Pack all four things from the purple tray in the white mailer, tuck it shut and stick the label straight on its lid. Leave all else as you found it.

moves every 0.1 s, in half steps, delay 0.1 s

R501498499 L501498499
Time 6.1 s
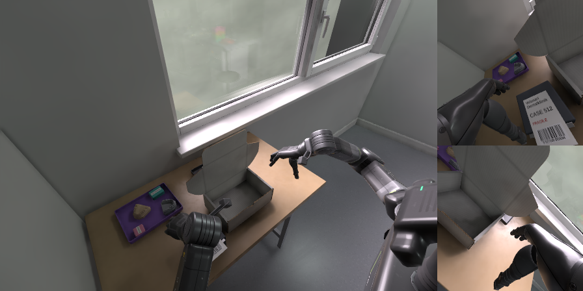C540 R561663397500600500427500568096t515488623i521606624m504606625r487607622l472604602e644655397 L468660326500600500573500432096t515512623i521394624m504394625r487393622l472396602e473647240

hold
Li501500500r500511501l500502501
Li502500500m501500500r500542494l502524507
Li502500500m502500500r502563467l506554496
Lr503550448l507561468
Ll505538455
Ll501511465
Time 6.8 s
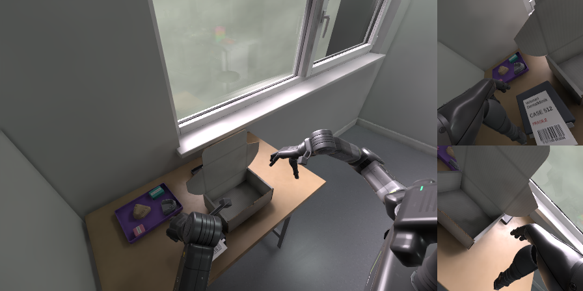C540 R561663397500600500427500568096t515488623i521606624m504606625r487607622l472604602e644655397 L468660326500600500573500432096t515512623i523394624m506394625r490460580l478459586e473647240

Ll500500486
Lt500499500i501501500m500501500r500500495l501500495
L490500513503496500500l501499497
L475504537506490497500i500502501
L458512565511484494500t500499501m500502500
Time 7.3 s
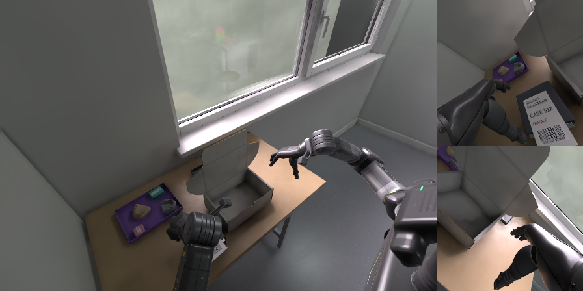C540 R561662397500600500427500568096t515488623i521606624m504606625r487607622l472604602e644655397 L467660328500600501574500433096t515511623i524396624m506395625r490460567l479462560e473647242

L445516587514480491500t500497501i500502501m500503500
L438518597517476491500
L434518601517476491500t500499500m500501500
L433520599520474491500t500498501
L434522598520476491500t500491503i500503501m500504501r500499499l500500499e525494580
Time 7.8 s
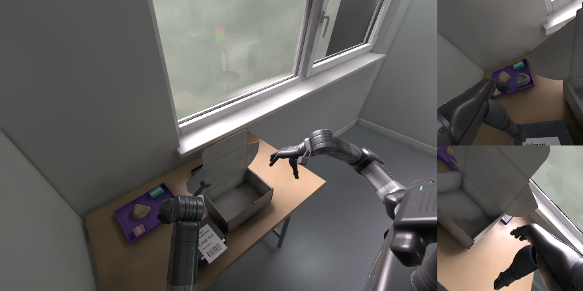C540 R561663397500600500427500568096t515488623i521606624m504606625r487607622l472604602e644655397 L455664347506599511584501446096t515509624i524397625m506397625r490460566l479461560e475649256

L436522597520476491500t500497501i500501500m500503500r500499500
L434520598518476493500t500499500i500503500m500504500
L441518588517478494500
L451516572516480496500t500500499i500498499
L468508547511486497500i500496498
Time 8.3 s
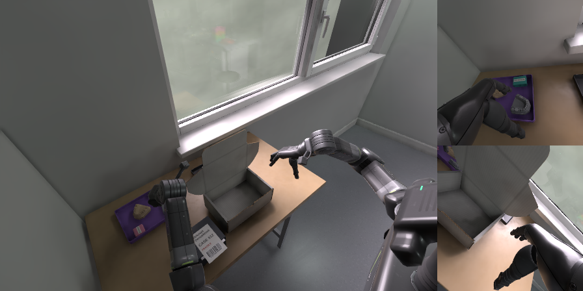C540 R561663397500600500427500568096t515488623i521606624m504606625r487607622l472604602e644655397 L440670371511596526593499462087t515505625i523404627m506402625r490459566l479461559e483646277

L483502520i500496498
Lt500498500i500493498m500501500
Lt500491501i500496499m500505500r500500498l500500499
Lt500501500i501496498m501500500r500501500l500500501
Li501498499l500500501
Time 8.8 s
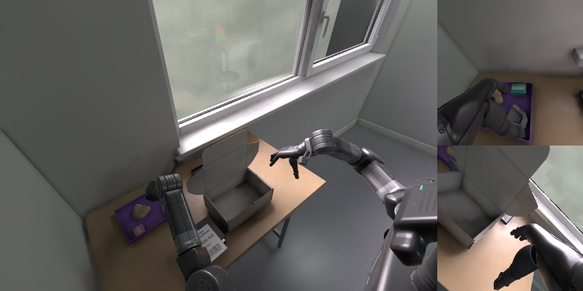C540 R561663397500600500427500568096t515488623i521606624m504606625r487607622l472604602e644655397 L436671378511595531595500468083t515501625i523403627m506403625r490459566l479461559e488643285

hold
L501496496i500497498m500499500
L503496494i500496498
Li500495498
Lt500493501m500503500r500499499l500500499
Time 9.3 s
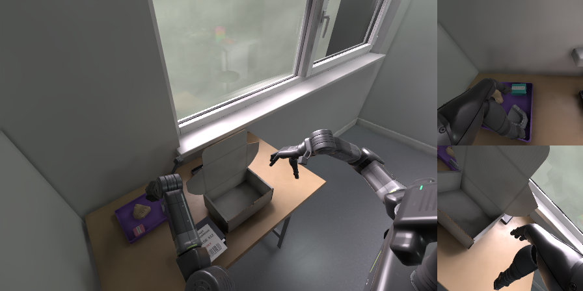C540 R561663397500600500427500568096t515488623i521606624m504606625r487607622l472604602e644655397 L436671378510595531595500468086t515504624i523405627m507402626r490460566l479461560e488643284

Lt500486502i500498500m500507500r500500497l500500497
Lt500480501i500502500m500509499l501500497
Lt500506499i500495498m500497500r500500501l500500501
L500496492i500497498 B501500499
L498496484500498500500i500498498 B502500497
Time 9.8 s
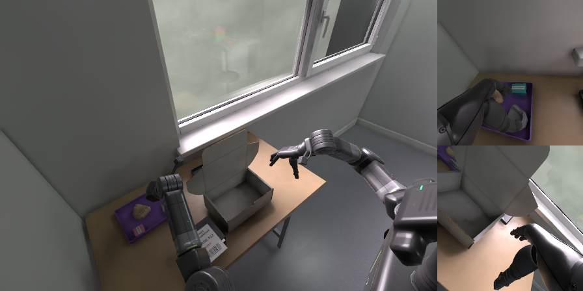C540 R561663397500600500427500568096t515488623i521606624m504606625r487607622l472604602e644655397 L436671378510595531595500468069t515490626i523405627m507409625r491460564l479461558e487643284

L496498476 B504499495
L495498470500496500500 B506499492
L495498462500496500500 B508499490
L496498455500494500500 B509499488
L493500446500494500500 B510498487
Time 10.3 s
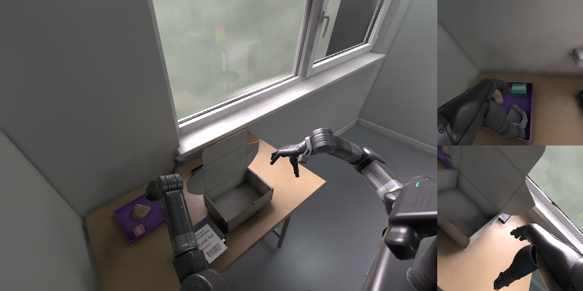C540 R563663400500600500428500570096t515488623i521606624m504606625r487607622l472604602e646655398 L436671378510595531595500468086t515504624i523403625m507403625r490460566l478461560e483646283

L492496441500494500500 B511498485
L493498434500494500500e472514439 B513498484
L493498430501494499500 B514498482
L492500424501492498500 B515498481
L491498421498492499500 B515497479
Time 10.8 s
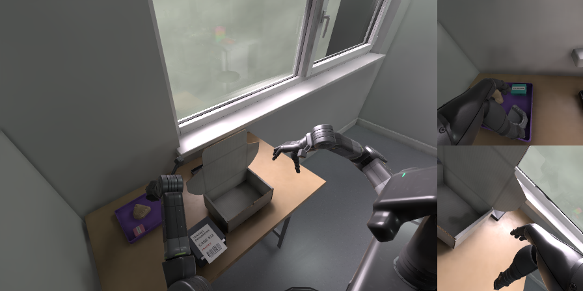C540 R566662406500600500432500573096t515488623i521606624m504606625r487607622l472604602e649655400 L436671378510594531595501468086t515504624i523403625m507403625r490460566l478461560e473650281

L491496417498492499500 B516497479
L491498416498492499500 B516497478
L489498413500490500500 B517497478
L489500412500490500500 B518497477
L489498413500490500500 B518497478
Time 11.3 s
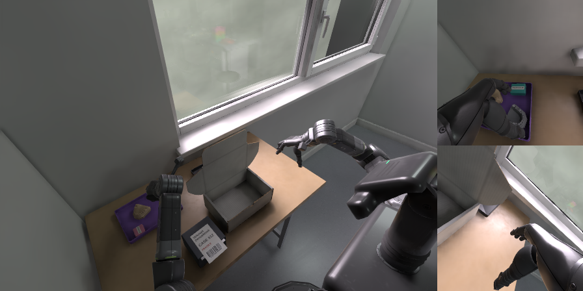C540 R572662415500600500438500578096t515488623i521606624m504606625r487607622l472604602e654655403 L436671378510594531595501468086t515504624i523403625m507403625r490460566l478461560e464654281

L489498414500490497500 B517497477
L489498413498490499500e487496423 B517497478
L493498416498492499500 B516498478
L491498416500492500500 B516498479
L490500424500492500500 B515497480
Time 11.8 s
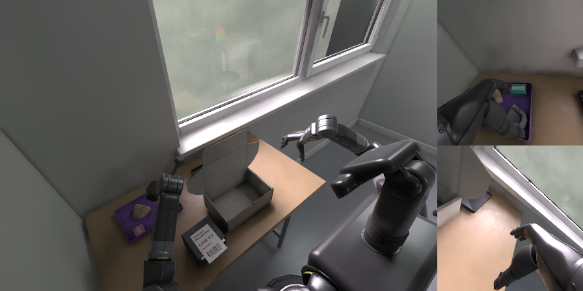C540 R579662425500600500445500583096t515488623i521606624m504606625r487607622l472604602e660655405 L436671378510595531595500468086t515504624i523403625m507403625r490460566l478461560e454655281

L491496425500492500500 B515497481
L494496434498494499500 B514498482
L494498440498494499500 B512498484
L492498443500494500500 B511498486
L495498448500494500500 B510499488
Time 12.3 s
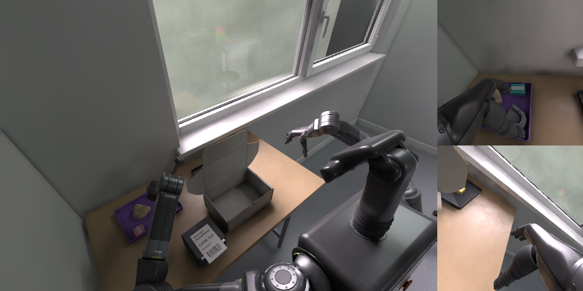C540 R584663432500600500450500587096t515488623i521606624m504606625r487607622l472604602e664655407 L436671378510595531595500468086t515504624i523403625m507403625r490460566l478461560e450654281

L497496458 B508499489
L497498465500496500500 B507499491
L498498472 B505499493
L499498479500498500500 B504499495
L499498488
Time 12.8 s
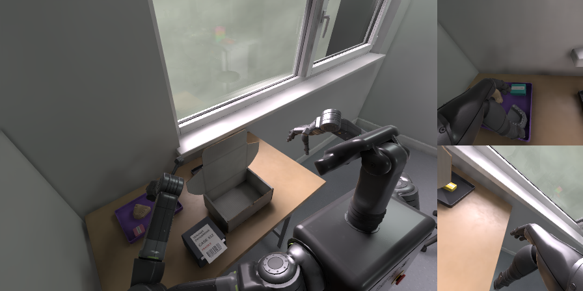C540 R588662436500600500453500588096t515488623i521606624m504606625r487607622l472604602e666655408 L436671378510594531595501468086t515504624i523403625m507403625r490460566l478461560e448651280

hold
hold
hold
hold
hold
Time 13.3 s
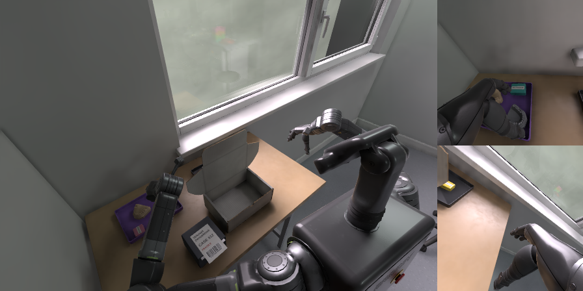C540 R588662436500600500453500589096t515488623i521606624m504606625r487607622l472604602e667655408 L436671378510594531595500468086t515504624i523403625m507403625r490460566l478461560e448651279

E508498
E532494
E565488
E598482
E618478
E620478
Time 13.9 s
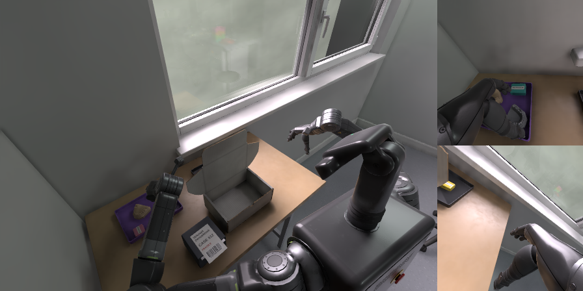C540 R588662436500600500453500589096t515488623i521606624m504606625r487607622l472604602e667655408 L436671378510594531595500468086t515504624i523403625m507403625r490460566l478461560e448651279

E603481
E569487
hold
hold
hold
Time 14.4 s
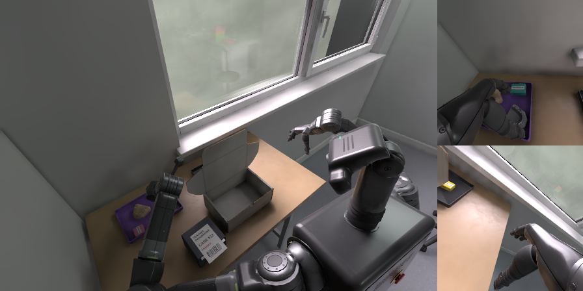C540 R588662436500600500453500589096t515488623i521606624m504606625r487607622l472604602e667655408 L436671378510594531595500468086t515504624i523403625m507403625r490460566l478461560e448651279

hold
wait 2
L499520498498500501500t500499500m500501500
L497542499495498502500i500501501
L496558500492498502500t500496501i500504501m500502500
L496556500493498503500t500499500i500501500m500501500
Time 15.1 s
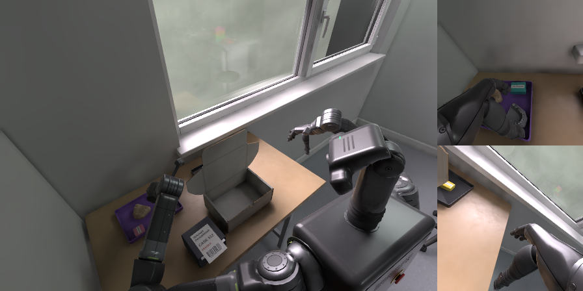C540 R588662436500600500453500589096t515488623i521606624m504606625r487607622l472604602e667655408 L436675378510595530595500468085t515503625i523403625m507403625r490460566l478461560e448652279

L496550500496500502500t500496500i500502500m500501500
L499544498498500501500t500493501i500503500m500503500r500500498l501499498
L502538499t500502500i500499500m499500500r499500500l501500500
L502534499m500499500r500500501
L502522499t500505499
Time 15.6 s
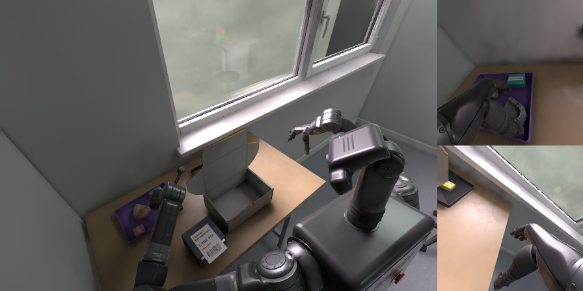C540 R588662436500600500453500589096t515488623i521606624m504606625r487607622l472604602e667655408 L435687378509596526595500469077t515498625i523407626m506406625r490460565l479461559e449655279

hold
hold
Lt500498500i500502500m500503500
Lt500493500i500508500m500508500
Lt500489500i500511500m500512500
Lt500489500i500511500m500512500
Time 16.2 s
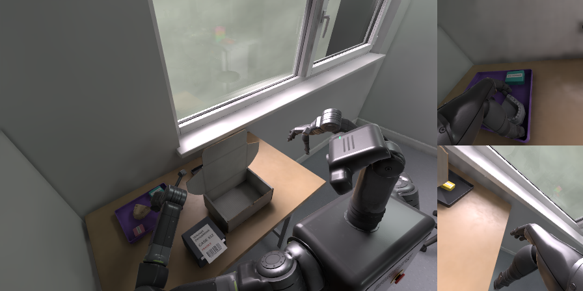C540 R588662436500600500453500589096t515488623i521606624m504606625r487607622l472604602e667655408 L435690378508596526595500469078t515500625i523407626m507407625r490460566l479461560e449656278

Lt500501500i500505500m500507500
Lt500494500i500501500m499502500r500500499l500500499
Lt501486500i500502500m499504499r500500497l500500498
Lt501479499i500504500m499506499l500500497
Lt501482500i499506500m500507499r500500497
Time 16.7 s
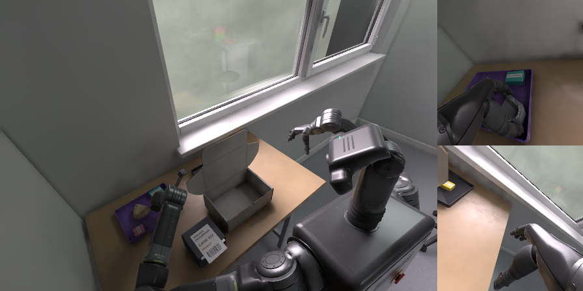C540 R588663436500600500453500589096t515488623i521606624m504606625r487607622l472604602e667655408 L435690378508596526595500469068t515496624i524414626m506413625r491460565l479461559e449656279

Lt501482499i499510500m500510499r500500497l501499497
hold
Lr499500497l501499498
Lr499500497l500500498
hold
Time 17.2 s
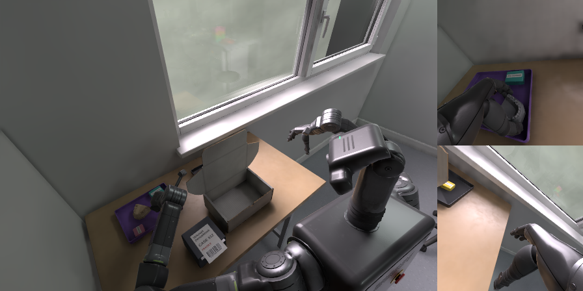C540 R588662436500600500453500589096t515488623i521606624m504606625r487607622l472604602e667655408 L435690378509596526595500469066t515494625i524413626m506413625r490460559l479460554e449656279

Lr500499497l500500498
hold
L502498499
Lr500499499l500499499
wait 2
L504464498500502500500m501510499r500498499l500499499
L504428494500508500500
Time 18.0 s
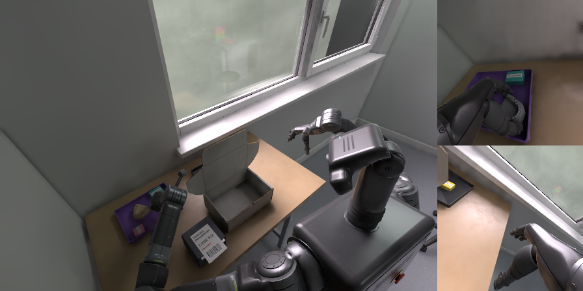C540 R588662436500600500453500589096t515488623i521606624m504606625r487607622l472604602e667655408 L435690378509596526595500469066t515494625i524413626m506413625r490459556l478459551e449656279

L508390483500520500500
L515378471500534500500
L524372461500544500500
L529372458500550500500e499450463
L537376457500552500500
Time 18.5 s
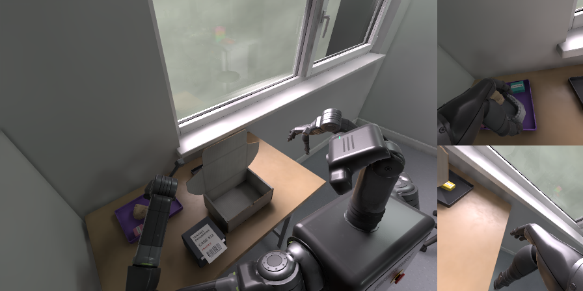C540 R588662436500600500453500589096t515488623i521606624m504606625r487607622l472604602e667655408 L438665372514596523585500447066t515494625i524413626m506413625r490457556l478458551e448648275

L544380458500552500500
L559386456500550500500
L572394456500548500500
L592414460499546498500i498510500r499500500
L608434466499544498500
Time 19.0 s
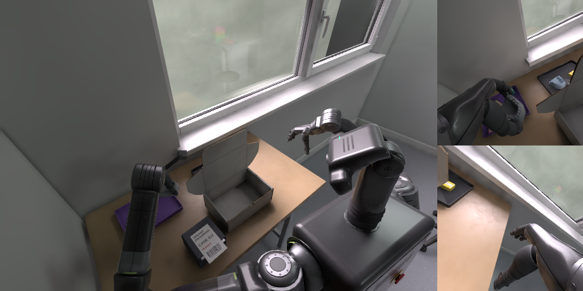C540 R588662436500600500453500589096t515488623i521606624m504606625r487607622l472604602e667655408 L454636361523596515554501416066t515494625i524413626m506413625r490457556l478458551e447640272

L622470477499544498500
L625504489500544500500
L624540503499546498500
L615560511499546498500
L608580521499546498500e499528518
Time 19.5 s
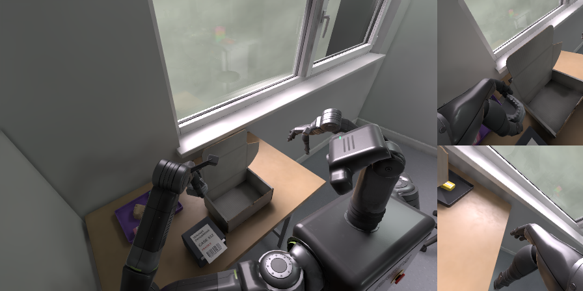C540 R588662436500600500453500589096t515488623i521606624m504606625r487607622l472604602e667655408 L482638358526596506520500402066t515494625i524414626m506413625r490457556l478458551e447641276

L599588525499546498500
L592594528499544498500
L587596531499544498500
L572584527500536500500
L556566521502528499500
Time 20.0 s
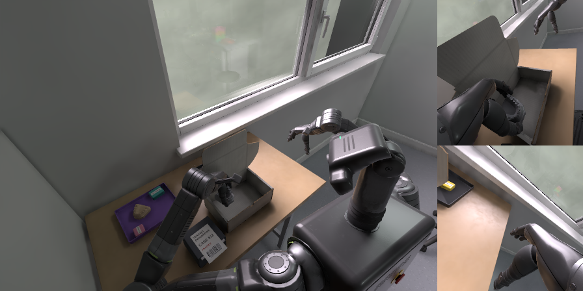C540 R588663436500600500453500589096t515488623i521606624m504606625r487607622l472604602e667655408 L501658364527596496487499401066t515494625i524414626m506413625r490457556l478458551e447649283

L531538510502516499500
hold
hold
hold
hold
L502526499
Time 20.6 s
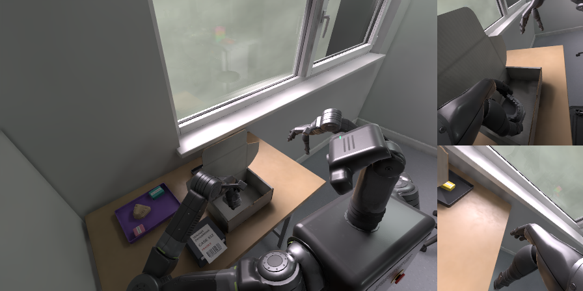C540 R588662436500600500453500589096t515488623i521606624m504606625r487607622l472604602e667655408 L507665366527596494477500403066t515494625i524414626m506413625r490457556l478458551e448655287

L502556499
L501580497
L499580498
L501576497
L501568497
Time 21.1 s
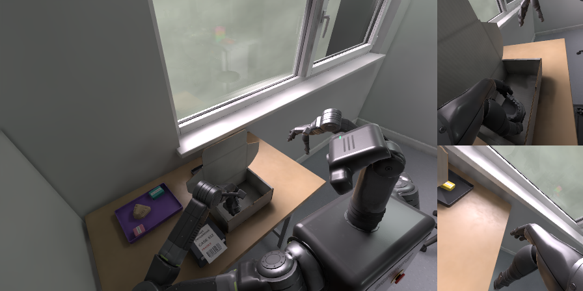C540 R588663436500600500453500589096t515488623i521606624m504606625r487607622l472604602e667655408 L507678366527596494477500403066t515494625i524414626m506413625r490457556l478458551e449659282

L501554497
L499536498
L502518499
Li497510499m501509499
hold
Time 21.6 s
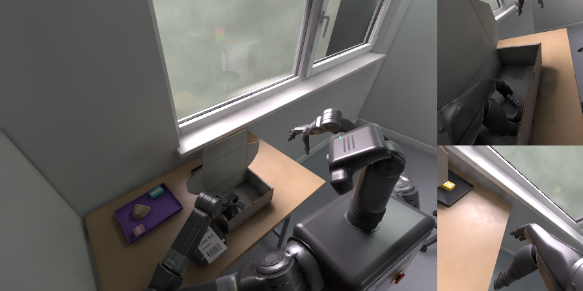C540 R588662436500600500453500589096t515488623i521606624m504606625r487607622l472604602e667655408 L507690366527596494477500403066t515494625i524414626m506413625r490457556l478458551e451662278

hold
Lt501486500i499507500m501507500
Lt500495500i500502500m500502500
Lt500501500i500499500m500499500
Lt500501500i500499500m500499500
Lt500502500i500498500m500498500
Lt500502500i500498500m500498500
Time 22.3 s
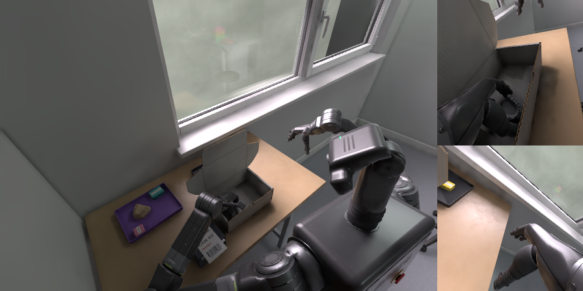C540 R588663436500600500453500589096t515488623i521606624m504606625r487607622l472604602e667655408 L507690366527596494477500403070t515497624i523412625m506411625r490457556l478458551e451662278

Lt500502500i500497500m500497500
L499498498r500501501l500501501
L499492498r500501502
L499464498m500499500r500502506l500501504
L498428496500502500500m500501500r500502509l501502508
L485398491501508502500t500499500m500501500r500501505l501501505
L467388480502518504500t500498500i500502500m500502500r500500504l501501505
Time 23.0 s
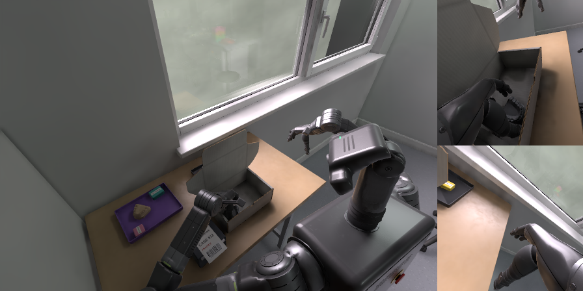C540 R588663436500600500453500589096t515488623i521606624m504606625r487607622l472604602e667655408 L506682365527596494477500403075t515498624i523409625m506409625r490460563l478461557e450659281

L434404462503532507500t500496500m500502500l501500502
L410430447507546510500t500498500m500502500
L391454435508554512500t500497500i500502500
L385464432508558514500t500492500i500505500m500504499r500500498l500500498
L385472436508556514500t500499500i500501500m500501500r500500501l500501500
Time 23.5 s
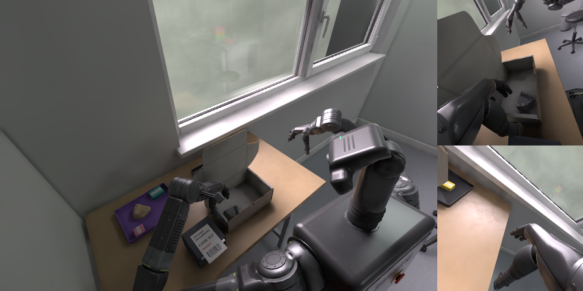C540 R588662436500600500453500589096t515488623i521606624m504606625r487607622l472604602e667655408 L490665357519598492452502413069t515495624i523411625m506411625r490460566l479461559e448650273

L382480444508550514500t500494500i500503500m500504500r500500499l500500499
L375496463508538512500t500501500i500501500m500501500r500500501l500500501
L369512478507526510500t500499500i500502500m500502500e498502510
L366528491504516509500e496510524
L365534498503510507500t500499500i500502500m500502500e494514536
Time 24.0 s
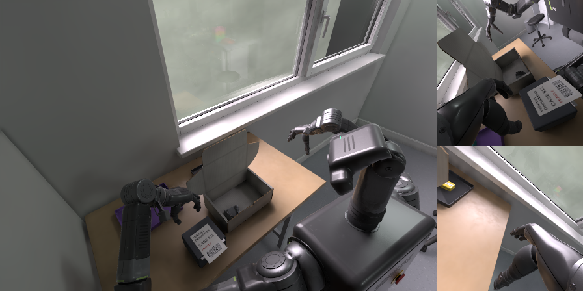C540 R588662436500600500453500589096t515488623i521606624m504606625r487607622l472604602e667655408 L461661346507600495424502435061t515491625i523415625m506415625r490460566l478461559e449647268

L369538503503506507500t500496500i500502500m500502500
L371540506503504507500t500499500m500502500
L372544508503504507500t500497500i500502500m500502500
L374544509502504505500t500492500i500505500m500504500r500500498l501500498e491494577
L391538508502502505500t500498500i500501500m500501500r500500501l501500500e493482571
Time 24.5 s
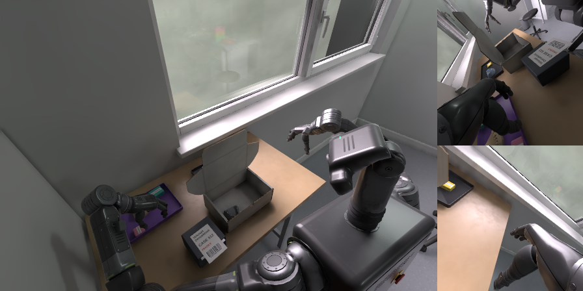C540 R588662436500600500453500589096t515488623i521606624m504606625r487607622l472604602e667655408 L429670347503600499420502440056t515488625i523417625m506417625r490460566l478461559e448650279

L414528504501502506500t500502500r500500501
L452516502l500500501
L482508499
hold
hold
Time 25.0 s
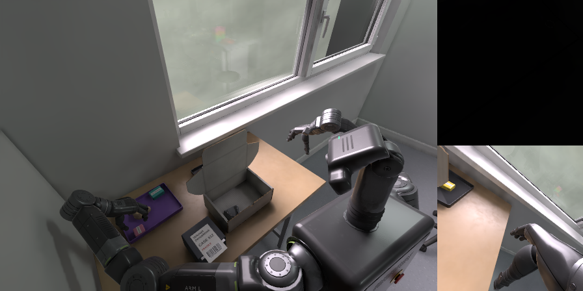C540 R588662436500600500453500589096t515488623i521606624m504606625r487607622l472604602e667655408 L412676349501600501419501442054t515488625i523418625m506419625r490460566l479461559e447647292

hold
L502520499498498501500
L502540499500496500500
L502552499
L502548499
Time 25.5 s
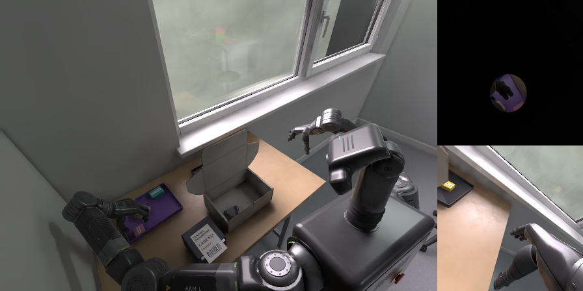C540 R588662436500600500453500589096t515488623i521606624m504606625r487607622l472604602e667655408 L412680349500600500419500441055t515488625i523418625m506419625r490460566l479461559e447649291

L502542499
L503536501
L502520499
hold
hold
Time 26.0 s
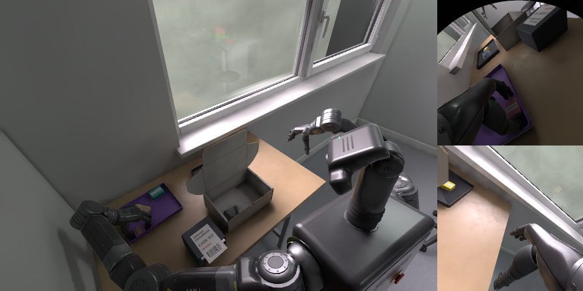C540 R588662436500600500453500589096t515488623i521606624m504606625r487607622l472604602e667655408 L411690349500600500420500440055t515488625i523418625m506419625r490460566l479461559e448653290

Lt500497500i500503500m500503500
Lt500491500i500508500m500508500
Lt500488500i500512500m500512500
Lt500489500i500512500m500512500
Lt500489500i500511500m500511500
